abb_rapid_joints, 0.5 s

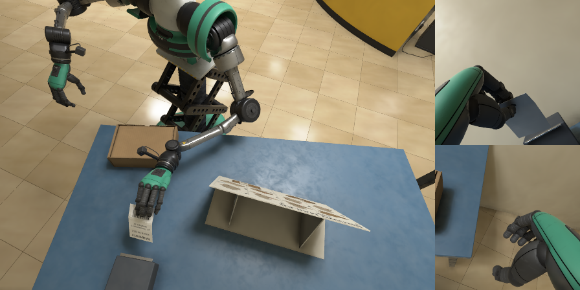R joints 76 55 -67 118 62 -72 50, 493 -112 936, -11 11 -99, 96 26 -8, 50, tips 15 15 125, 21 79 125, 4 80 125, -12 80 122, -28 82 109. L joints 12 42 -10 102 -59 -41 95, 620 423 950, 82 39 -43, -39 -19 -90, 0, tips 15 -41 123, 21 -51 126, 5 -54 125, -12 -52 121, -28 -49 109. Torso joints 229. Base. Camera 640 689 1631, -42 -31 -85, -64 76 4
T_ROB_R: MoveAbsJ [75.8,54.6,-67.3,118.3,61.9,-71.8,49.8], vmax, fine, tool0;
T_ROB_R: g_MoveTo 49.9;
T_ROB_R: Set_thumb [15.1,14.5,124.5];
T_ROB_R: Set_index [21.1,79.3,125.4];
T_ROB_R: Set_middle [3.8,79.5,125.4];
T_ROB_R: Set_ring [-12.3,80.3,121.9];
T_ROB_R: Set_little [-27.5,81.6,109.5];
T_ROB_L: MoveAbsJ [11.6,41.9,-10.2,102.3,-58.9,-41.2,94.6], vmax, fine, tool0;
T_ROB_L: g_MoveTo 0.0;
T_ROB_L: Set_thumb [15.0,-41.4,123.2];
T_ROB_L: Set_index [21.0,-51.2,125.5];
T_ROB_L: Set_middle [4.6,-53.8,124.7];
T_ROB_L: Set_ring [-12.5,-51.8,121.0];
T_ROB_L: Set_little [-28.0,-49.0,109.4];
Set_torso [229.5];
Set_base [0.0,0.0,0.0];

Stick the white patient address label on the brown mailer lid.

T_ROB_R: MoveAbsJ [75.8,54.6,-67.3,118.4,61.8,-71.9,49.8], vmax, fine, tool0;
T_ROB_R: g_MoveTo 49.7;
T_ROB_R: Set_thumb [14.4,14.2,124.5];
T_ROB_R: Set_index [21.1,79.7,125.4];
T_ROB_R: Set_middle [3.7,79.6,125.4];
T_ROB_R: Set_ring [-12.4,80.1,121.9];
T_ROB_L: MoveAbsJ [10.8,42.7,-10.0,104.3,-57.6,-42.4,93.6], vmax, fine, tool0;
T_ROB_L: Set_thumb [16.1,-51.1,119.5];
T_ROB_L: Set_index [20.2,-41.5,122.0];
T_ROB_L: Set_middle [4.7,-50.0,122.8];
T_ROB_L: Set_ring [-11.7,-51.3,120.5];
T_ROB_L: Set_little [-27.9,-49.0,109.4];
